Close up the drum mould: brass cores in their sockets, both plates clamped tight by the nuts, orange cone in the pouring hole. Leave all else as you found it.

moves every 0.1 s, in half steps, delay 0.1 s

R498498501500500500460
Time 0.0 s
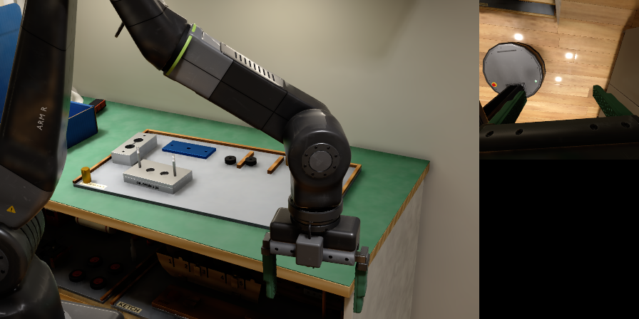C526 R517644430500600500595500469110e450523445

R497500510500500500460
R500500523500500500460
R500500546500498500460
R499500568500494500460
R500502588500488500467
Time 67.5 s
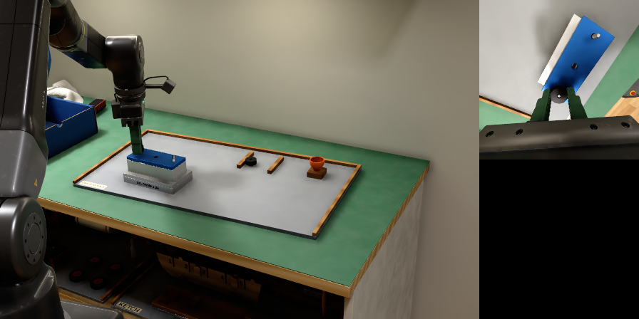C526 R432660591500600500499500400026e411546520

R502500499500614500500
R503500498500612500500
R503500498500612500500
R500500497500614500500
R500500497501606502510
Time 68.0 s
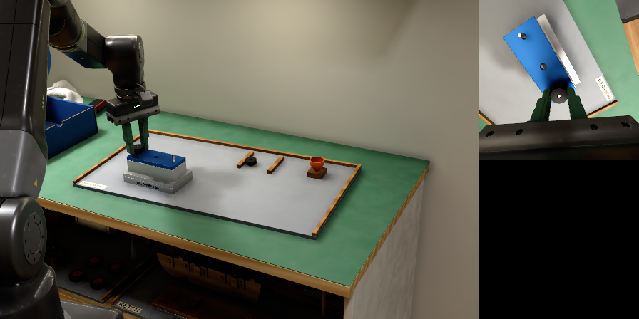C526 R432660591500600500419500442026e411546520

R500500497501566502508
R502500496500526500500
hold
hold
hold
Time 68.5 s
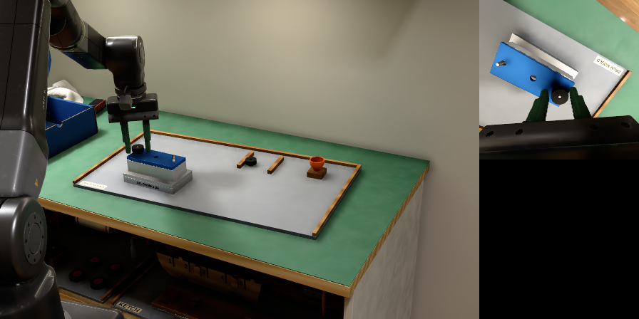C526 R432660591500600500401500489034e411546519

hold
R500498500
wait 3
R500498497500454500500
R500498497500410500500
R500498497500392500500
R499498498500392500500
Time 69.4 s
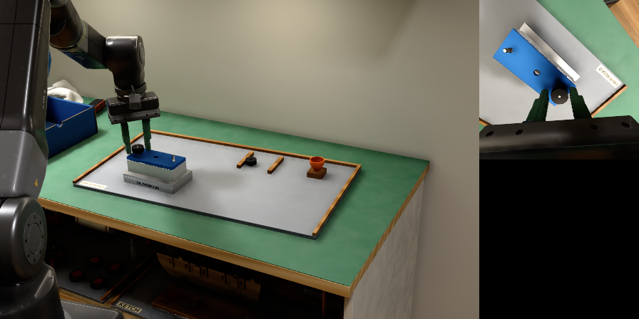C526 R432660591500600500406500467034e411546520

R499498498500390500500
R500498497500390500500
R500498497500390500500
R502498499500390500500
R500498500500390500500
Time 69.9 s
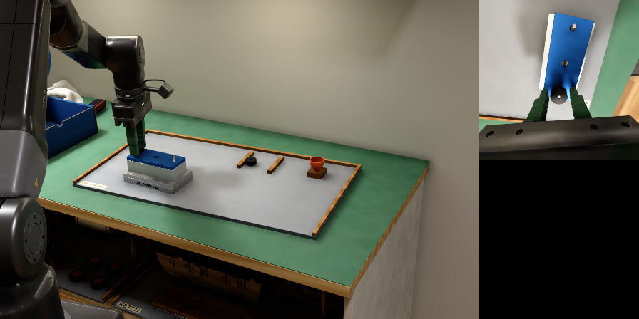C526 R432660591500600500487500401034e411546519

R500500497500390500500
R500500497500390500500
R500498497500390500500
R499498498500392500500
R499498498500392500500
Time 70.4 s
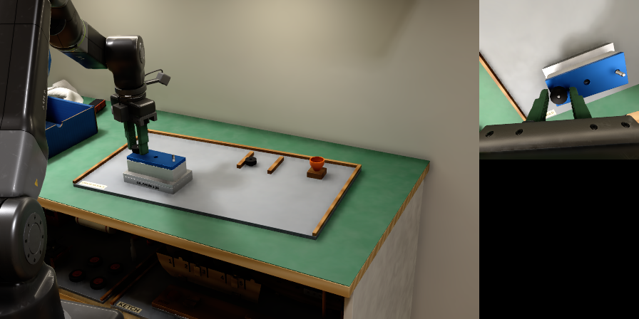C526 R432660591500600500577500436034e411546520

R500498497500390500500
R502498499502390499500
R502498499502390499500
R499498498500390500500
R500498497500390500500
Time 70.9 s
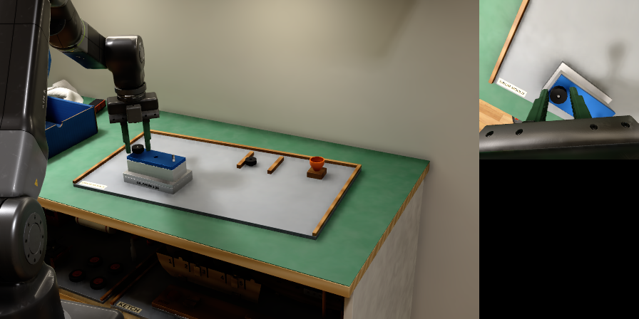C526 R432660591500600500598500521034e411546519

R500500497500390500500
R500498497500390500500
R499498498500390500500
R500498500502392499500
R502500499502392499500
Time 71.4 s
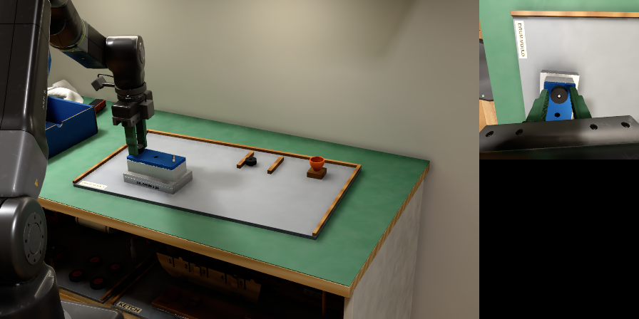C526 R432660591500600500524500597034e411546520

R500498497500390500500
R500498497500390500500
R500498497500390500500
R500498497500398500500
R500498500500436500500
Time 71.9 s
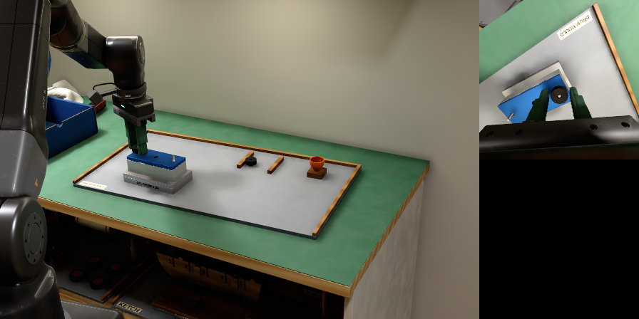C526 R432660591500600500431500573034e411546520

R500500500500476500500
R500500497
R500498497502500499488
hold
hold
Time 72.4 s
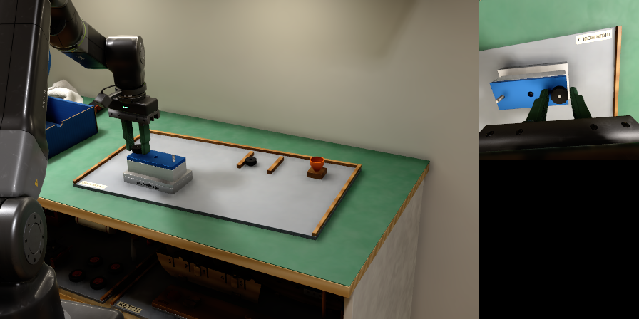C526 R432660591500600500413500550034e411546520

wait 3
R500498497500500500495
hold
hold
R500498497500544500500
R500498497501590502500
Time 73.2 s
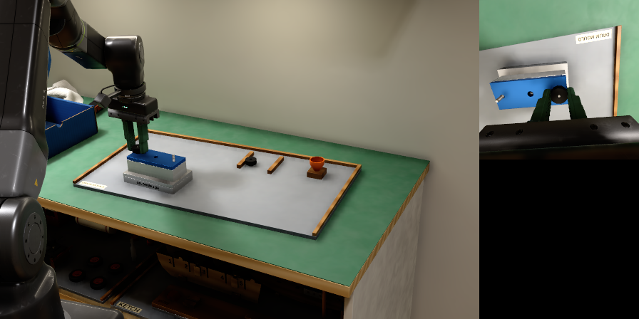C526 R432660591500600500413500550025e411546519

R500498497501608502500
R500498497501610502500
R500498497501610502500
R500500497501610502500
R500500497501610502500
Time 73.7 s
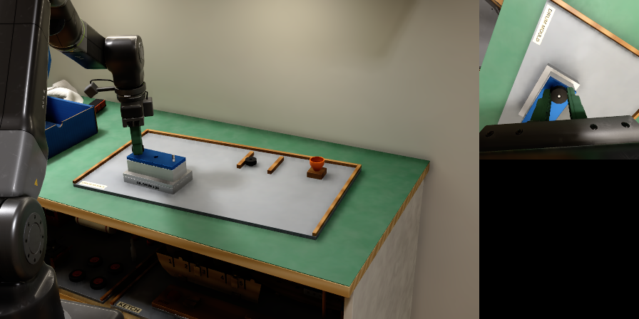C526 R432660591501600500487500599025e411546519

R500500497501610502500
R500500497501610502500
R502500499501610502500
R502500499501610502500
R502500499500610500500
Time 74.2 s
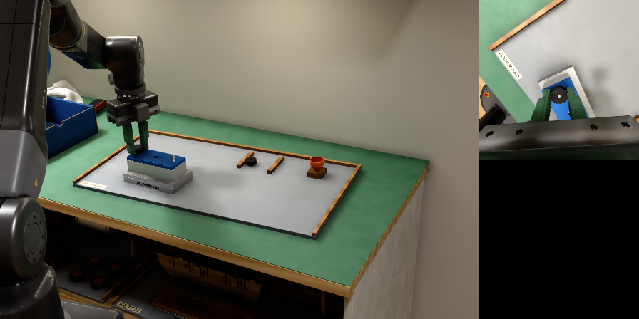C526 R432660591500600500577500564025e411546520

R502500499500608500500
R502500499500608500500
R502500499501610502500
R502500499501610502500
R502500499501610502500
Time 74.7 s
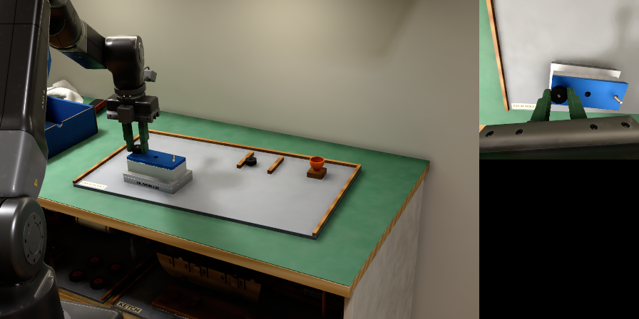C526 R432660591500600500591500460025e411546520

R502500499500610500500
R502500499500610500500
R502500499501610502500
R502500499501610502500
R502500499500610500500
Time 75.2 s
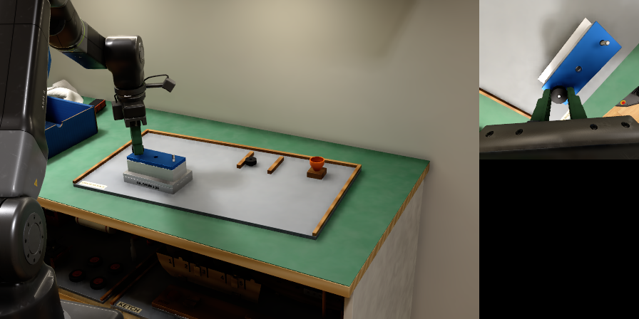C526 R432660591500600500515500401025e411546520

R502500499500610500500
R502500499500610500500
R502500499500610500500
R502500499500610500500
R500500497500610500500
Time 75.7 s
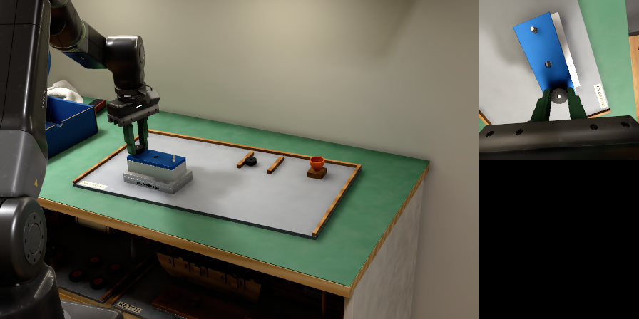C526 R432660591500600499431500428025e411546520

R500500497500602500510
R500500497500564500509
R500500497500524500500
hold
hold
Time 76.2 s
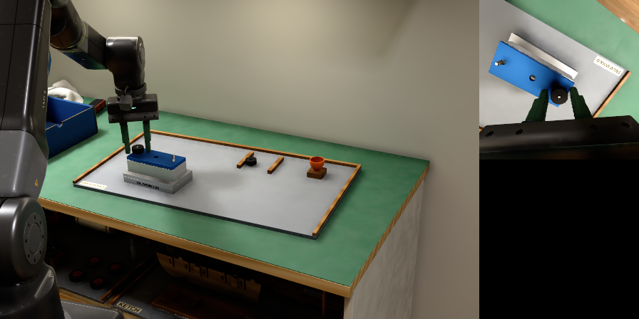C526 R432661591500600499401500489035e411546520

hold
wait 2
R502498499502454499500
R502498499502408499500
R500498497500388500500
R500498497500386500500
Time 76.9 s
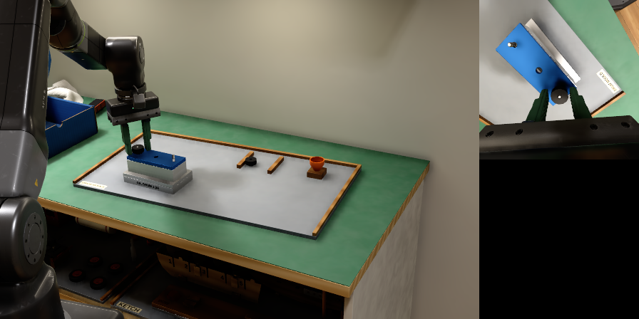C526 R432660591500600500414500448034e411546520

R500498497500386500500
R499498498500386500500
R499498498500386500500
R502498499500386500500
R502498499500386500500
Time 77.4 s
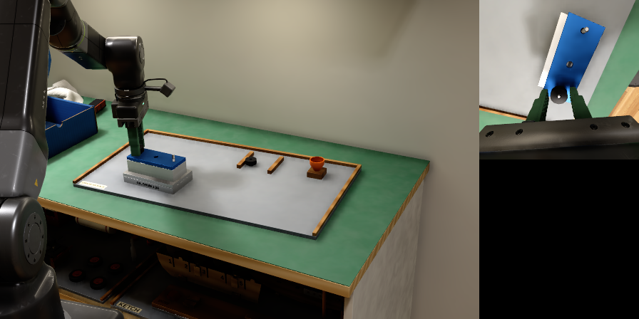C526 R432660591500600500502500400034e411546520

R500498497500386500500
R499498498500384500500
R499498498500384500500
R500500497500386500500
R500498497500386500500
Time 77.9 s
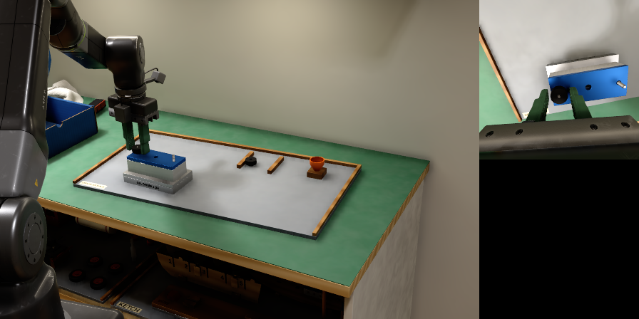C526 R432660591500600500588500453034e411546520

R500498497502386499500
R502498499502386499500
R500498497500386500500
R499498498500386500500
R500498500500386500500
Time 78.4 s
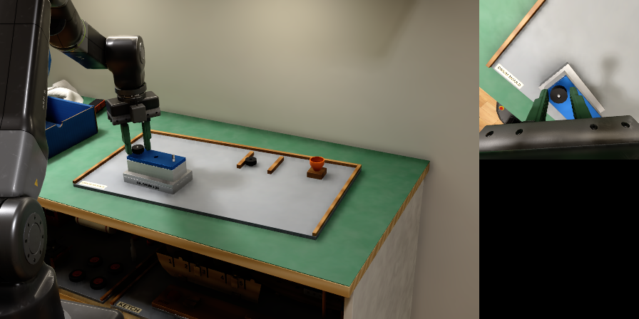C526 R432660591500600500585500553034e411546520

R502498499502386499500
R500500497502386499500
R500498497500386500500
R499498498500386500500
R502498499502386499500
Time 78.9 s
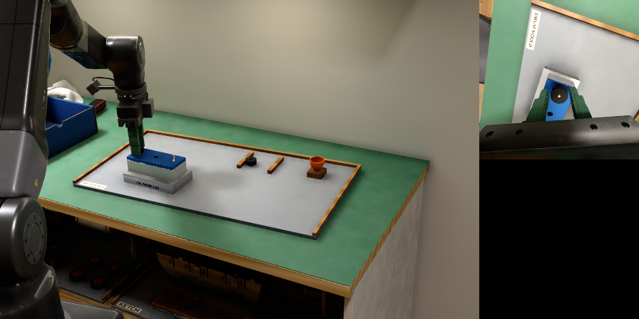C526 R432660591500600500497500600034e411546520

R500498497502386499500
R500498497500394500466
R499498498500432500500
hold
hold
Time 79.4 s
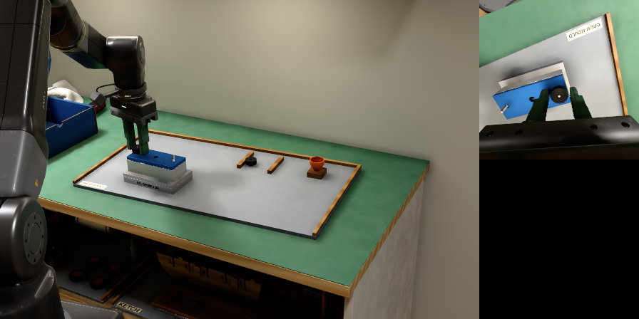C526 R432660591500600500424500565034e411546520

R500498497500500500500
hold
hold
hold
R500498497500544500500
R500500497500588500500
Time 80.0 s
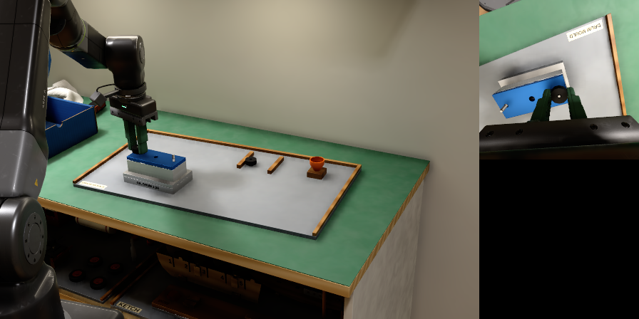C526 R432660591500600500424500565025e411546519

R500500497500604500500
R500500497500604500500
R500500497500606500500
R500500497498608501500
R500500497498606501500
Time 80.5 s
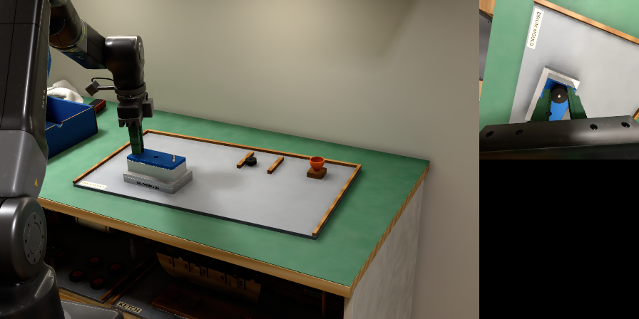C526 R432660591500600500513500599025e411545519

R500500497500606500500
R500500497500606500500
R500500497500606500500
R502500499500606500500
R502500499500606500500
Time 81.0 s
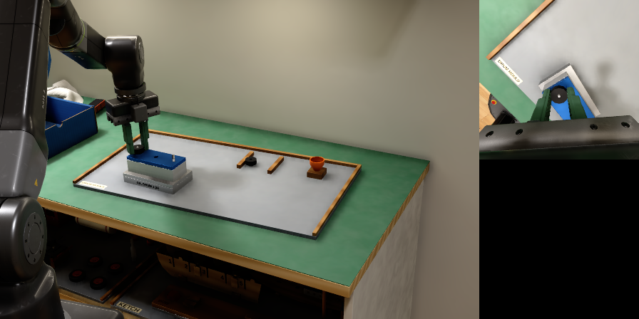C526 R432660591500600500584500553025e411546519

R502500499501606502500
R502500499501608502500
R500500497501608502500
R500500497500606500500
R500500497500606500500
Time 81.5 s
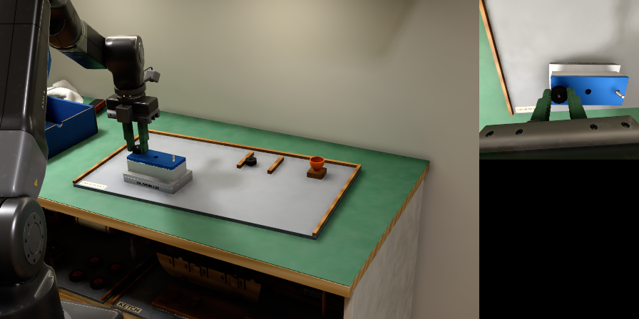C526 R432660591500600500587499451025e411546520

R502500499501606502500
R502500499501606502500
R502500499501604502500
R502500499500594500500
R500500497500582500500
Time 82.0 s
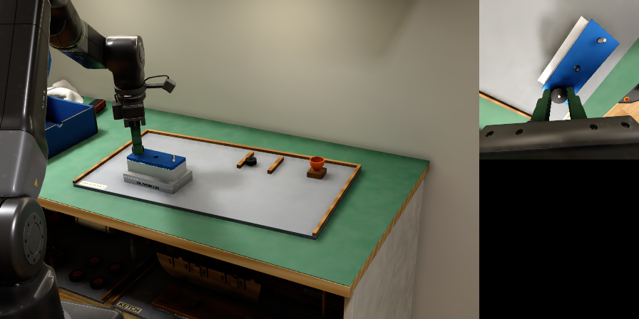C526 R432660591500600500510500401025e411546520

R500500497500570500500
R500500497500560500500
R500500497500548500500
R500500497500538500500
R500500497500524500500
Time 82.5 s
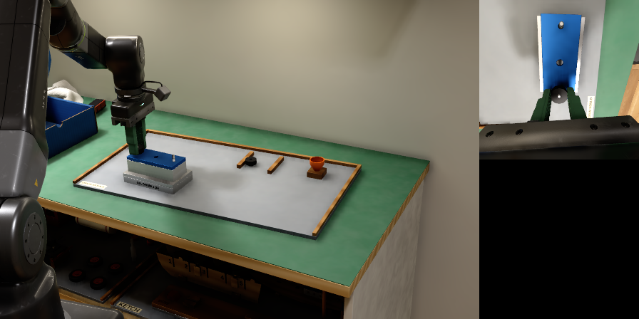C526 R432660591500600500458500409025e411546520

hold
hold
R500500497500504500516
hold
hold
hold
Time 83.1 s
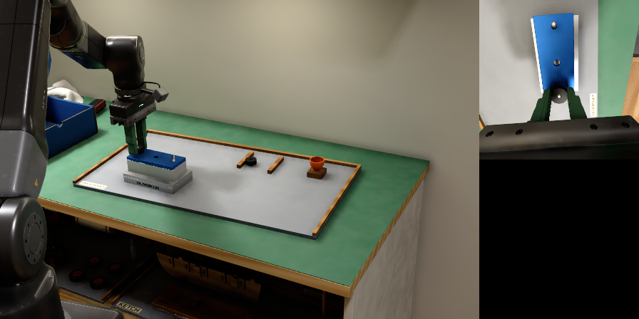C526 R432660591500600500453500412025e411546520

hold
hold
R502484499
R504468499500498500500
R520456500500484500500
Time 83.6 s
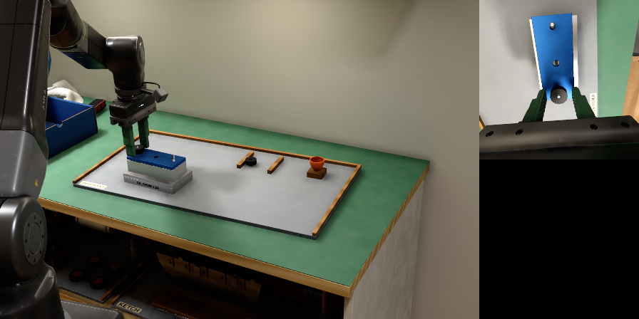C526 R432660591500600499451499413041e411545519

R538458504500466500500
R551474504500446500500
R555496506500430500500
R555508506500422500500
R553508507502422499500
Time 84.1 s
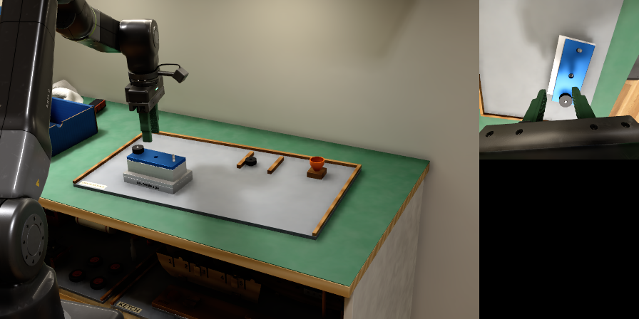C526 R441652592500600499480499402041e416545518

R552508506502422499500
R552508506500420500500
R552508506500420500500
R552508506500420500500
R552508506502420499500
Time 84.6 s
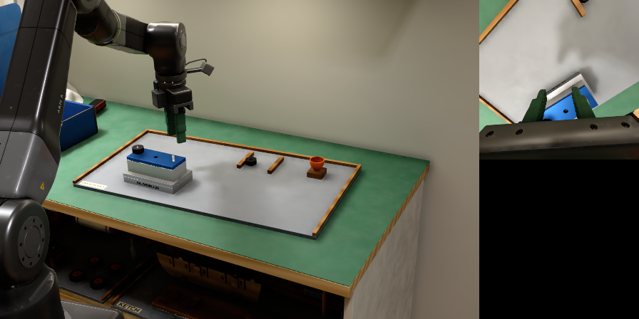C526 R456655595500600500556500417041e423549521

R552508506502422499500
R553508507500422500500
R553508507499420498500
R552508506500420497500
R552506506502420499500
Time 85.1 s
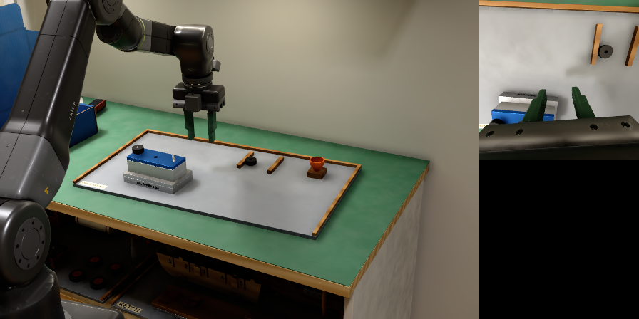C526 R471657597500600500597500476041e431555525

R552508506500420500500
R552508506500422500500
R550508507500422500500
R552508506502422499500
R550510507502422499500
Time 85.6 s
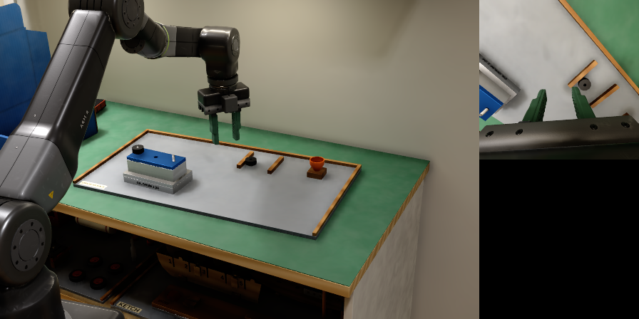C526 R483659599500600500592500540041e439563527

R549512505502426499500
R542524506500440500500
R534536504499456498500
R520538503500476497500
R506528498502492499500
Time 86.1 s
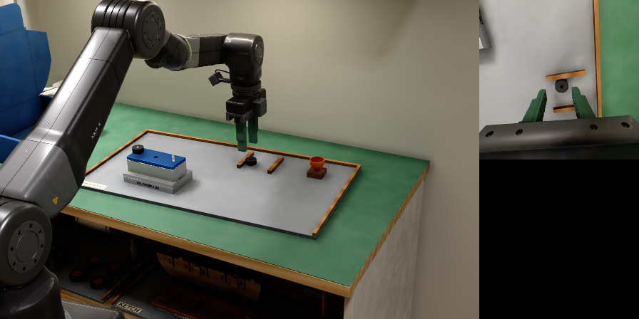C526 R497666601500600500548501588041e446573531

R499512498
hold
hold
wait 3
R496498498
hold
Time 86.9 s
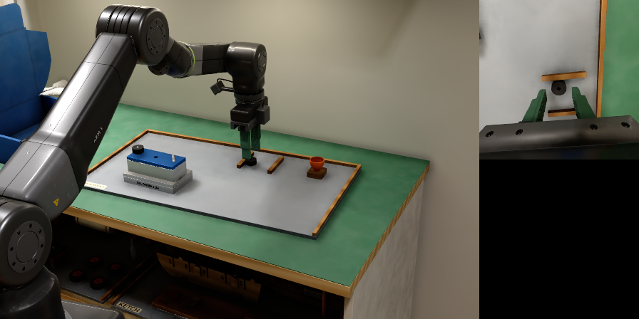C526 R498670601500600500544500590041e447575531

hold
hold
R499504498
R499512498
R499520498
R499524498
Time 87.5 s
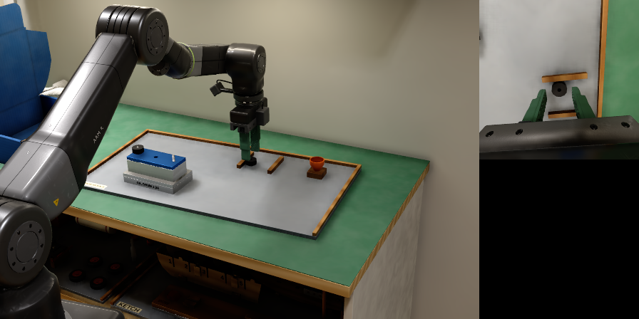C526 R497671601500600500544500590041e447575532

R499520498
R499512498
R499504498
hold
hold
